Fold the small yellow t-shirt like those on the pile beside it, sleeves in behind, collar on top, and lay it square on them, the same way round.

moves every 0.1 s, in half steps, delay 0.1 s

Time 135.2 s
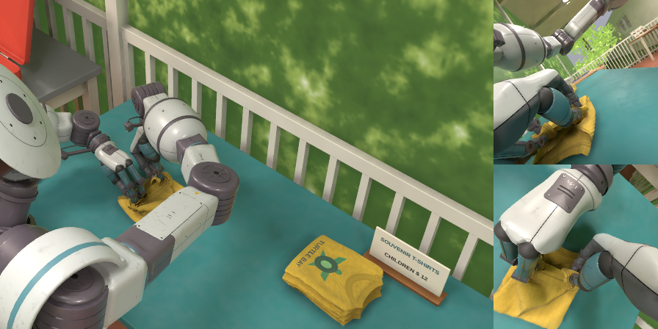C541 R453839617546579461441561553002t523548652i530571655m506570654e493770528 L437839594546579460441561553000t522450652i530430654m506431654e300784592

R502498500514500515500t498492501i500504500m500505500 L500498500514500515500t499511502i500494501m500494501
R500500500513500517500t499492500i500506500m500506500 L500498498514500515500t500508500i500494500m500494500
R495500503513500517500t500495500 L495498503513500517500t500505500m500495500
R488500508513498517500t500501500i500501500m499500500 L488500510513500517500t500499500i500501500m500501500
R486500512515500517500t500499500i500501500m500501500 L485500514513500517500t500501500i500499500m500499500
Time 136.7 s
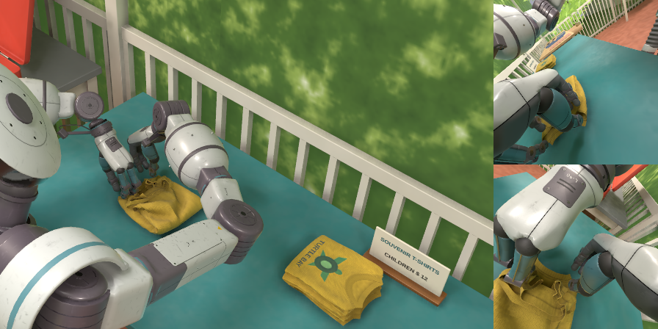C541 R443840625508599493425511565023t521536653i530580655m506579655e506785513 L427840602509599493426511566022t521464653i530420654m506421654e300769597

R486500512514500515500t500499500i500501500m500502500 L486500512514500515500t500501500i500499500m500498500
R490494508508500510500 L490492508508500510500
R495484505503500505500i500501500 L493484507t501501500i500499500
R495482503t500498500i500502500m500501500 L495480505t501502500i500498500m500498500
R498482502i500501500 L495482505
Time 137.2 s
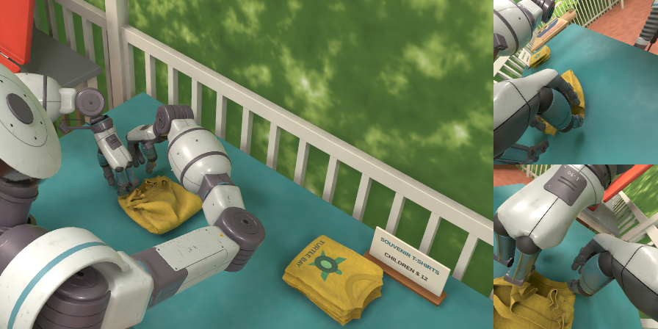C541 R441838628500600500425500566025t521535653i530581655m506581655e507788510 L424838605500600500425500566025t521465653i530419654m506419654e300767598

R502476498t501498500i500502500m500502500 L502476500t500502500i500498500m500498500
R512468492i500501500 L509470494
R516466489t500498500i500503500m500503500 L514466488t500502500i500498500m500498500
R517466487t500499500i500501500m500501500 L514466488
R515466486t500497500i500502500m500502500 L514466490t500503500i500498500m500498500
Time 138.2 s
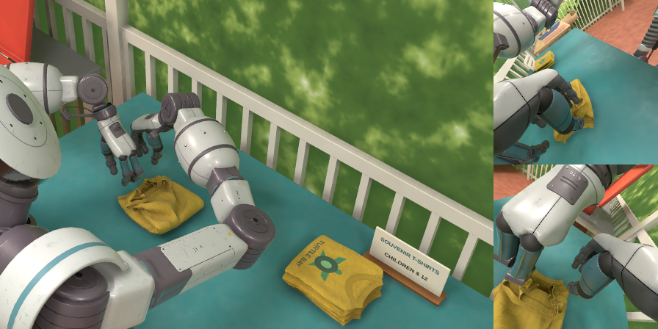C541 R445826624500600500425500566035t521531653i530585655m506585655e512784508 L428826602500600500425500566034t521469653i530414654m506415655e302764600

R500500500
hold
R508500491502500502500t500497500i500503500m500503500 L507502493502500502500t500503500i500497500m500497500
R522500480504500503500t500494500i500505500m500506500e526504472 L520502481504500503500t500506500i500495500m500494500
R538502469505500505500i500505500 L534502470505500505500
R546500462505500507500 L543500463505500507500
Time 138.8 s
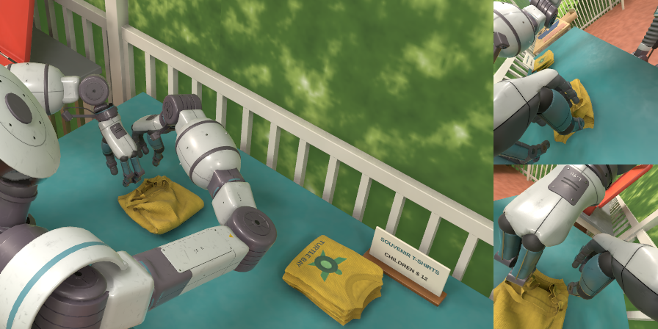C541 R446826623499600501425499566040t521528653i530588655m506588655e514784506 L429826601499600501425499566040t521472653i530412654m505412655e303765600

R549502456504500509500 L546500460505500507500i500499500
R549504456505500507500 L548502460507500507500
R551506457507500507500 L546504460507500507500
R549504456506500509500e537518434 L547504458506500509500e561508520
R551506455506500509500 L546506460508500510500
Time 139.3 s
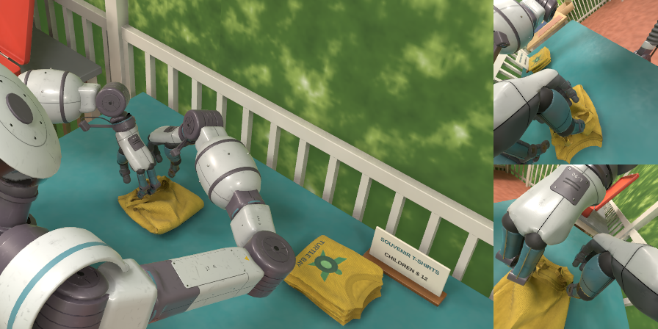C541 R458826613493600506425491566046t521525653i530591655m506591655e524789491 L441826592493600506425491566046t521475653i530409655m505409655e316768605

R551506457508500510500 L548506460509500508500
R548512458508500510500 L546508462508500510500
R544510461508500510500 L541508463508502510500
R539510465506500509500 L539510467508502510500
R534512468506500511500 L534512470508500510500
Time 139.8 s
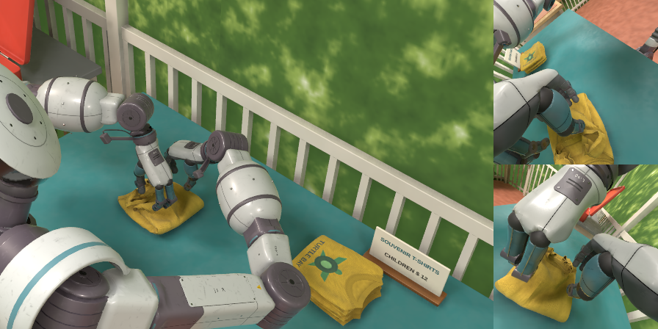C541 R471828602485598514426480565046t521525653i530591655m506591655e531795474 L452828582484598513427480565046t521475653i530409655m505409655e333771609

R531512473508500510500 L529510475508500510500
R527514477508500510500e508518457 L524512478509500508500e550498505
R522514482506500509500 L520514481509500508500
R519518485505500507500 L517516485505500505500
R514522488503500505500 L514522488503500505500
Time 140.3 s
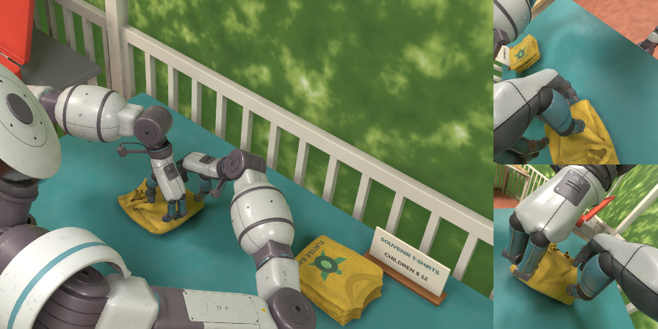C541 R478831595476595521429468563046t521525653i530591655m506591655e534802461 L459831576476595521429468563046t521475653i530409655m505409655e348772610

R512528490503500505500 L512528490503500505500
R510530492503500505500 L512530492503500505500
R510532492 L510530492504500503500
R505528493504500503500 L505526493504500503500
R503524496504500503500 L503524496504500503500
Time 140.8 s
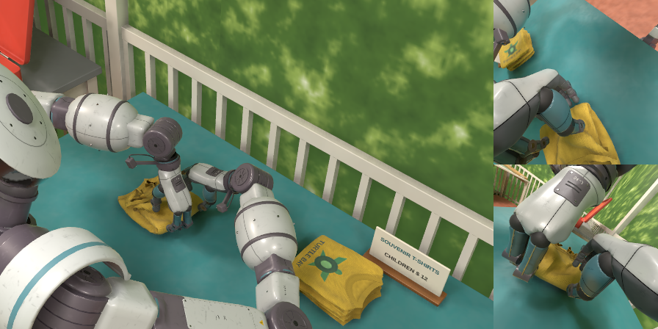C541 R481838593473593523430464562046t521525653i530591655m506591655e532806457 L462838574473593523430464562046t521475653i530409655m505409655e353775610

R500520498 L502520498
hold
hold
hold
hold
hold
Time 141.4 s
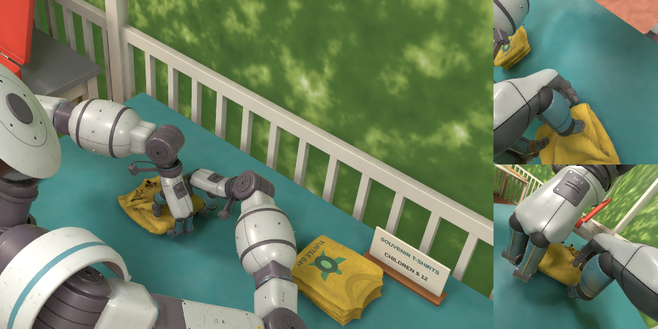C541 R481841593472593524430463561046t521525653i530591655m506591655e531808456 L462842573472593524431463561046t521475653i530409655m505409655e354777609

R500502500
R500504500 L500502500
R500506500 L500506500
R500508502 L500508500
R498510502 L500510500
R498512502 L500510500
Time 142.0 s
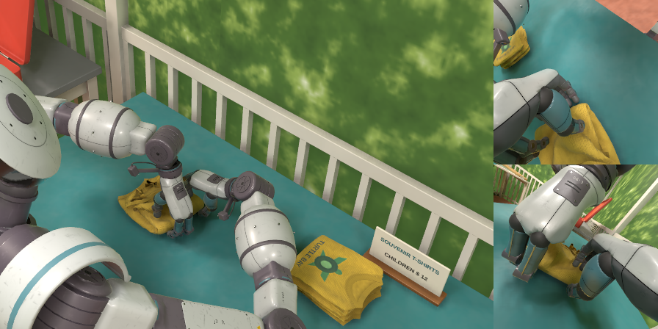C541 R481843593472593524430463561046t521525653i530591655m506591655e530809456 L462843573471593524431463561046t521475653i530409655m505409655e354778609

R498512500 L500510500
R500510500500500502500 L500506500
R500506502 L500506500
R500500500500500500500 L500498500
hold
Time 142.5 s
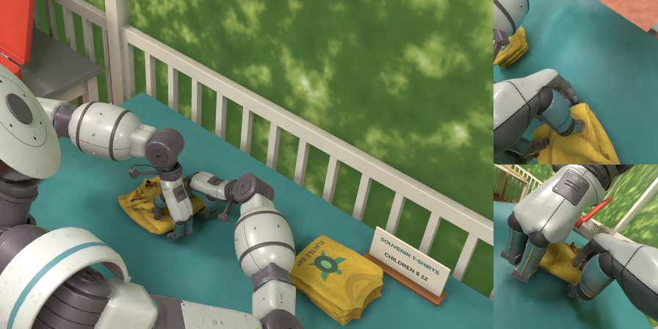C541 R481844593471593524431462561046t521526653i530591655m506591655e530810456 L462845573471593524431462561046t521475653i530409655m505409655e354778609

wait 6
Rt500499500
hold
L500502500
R500502502t501499500
L500504500
